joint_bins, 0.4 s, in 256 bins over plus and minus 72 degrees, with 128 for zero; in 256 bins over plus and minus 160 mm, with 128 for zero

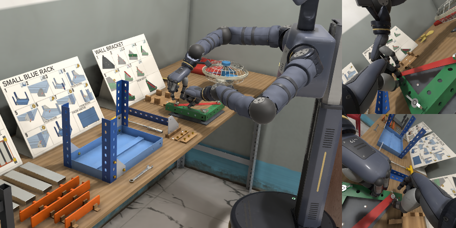R joints 83 22 -90 92 64 -52 32, 574 41 887, 3 3 -100, 71 71 4, 20, tips 15 23 124, 15 71 125, 6 44 74, -10 40 66, -21 39 60. L joints 59 55 -82 120 22 -27 49, 514 72 866, 33 -33 -88, -63 62 -47, 0, tips 10 -43 124, 21 -47 123, 7 -44 67, -10 -42 60, -22 -40 55. Torso joints 636. Base. Camera 464 2002 1638, 6 -92 -39, -99 -9 5

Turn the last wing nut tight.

128 136 125 144 121 127 138 54 128 128 128 128 128 128 128 128 128 128 128 128 128 128 128 126 128 128 126 127 130 128 0 128 128 128 128 128 128 128 128 128 128 128 128 128 128 128 128 128 128 128
